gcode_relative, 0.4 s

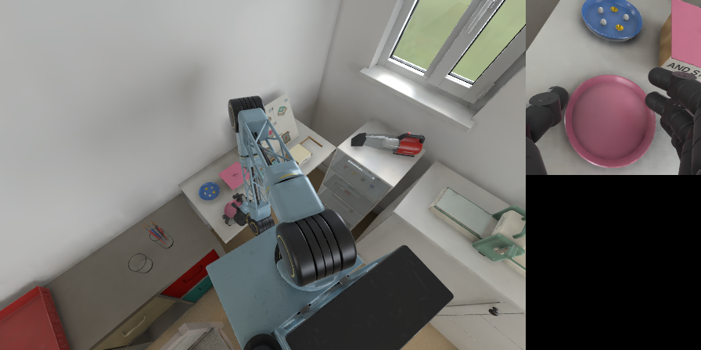R 508 40 45, 77 18 -61, 35 -92 17, 88, tips 0 -64 176, 30 47 178, 0 48 178, -30 72 177. Camera 0 167 1134, 46 -28 -84, -52 -85 0

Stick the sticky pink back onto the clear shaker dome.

G91 G1 X48.5 Y-31.5 Z47.8 A0.4 B-0.9 C-1.4 S125.6
M100 (thumb) 0.0 -12.7 0.1
M100 (index) 0.0 24.0 0.2
M100 (middle) 0.0 23.0 0.2
M100 (ring) 0.0 12.4 1.2
